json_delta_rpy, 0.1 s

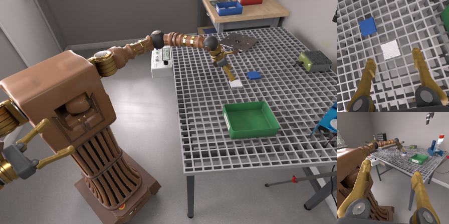R 376 -125 311, -6 100 -7, 94 4 -35, 100. L 463 711 96, 42 37 -83, 66 -76 -1, 90. Camera 866 -137 732, -52 47 -71, 73 68 -8

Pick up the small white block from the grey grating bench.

{"left": {"position": {"x": 1.8, "y": 2.6, "z": -5.2}, "rotation": {"roll": -1.0, "pitch": 0.8, "yaw": 0.8}}}
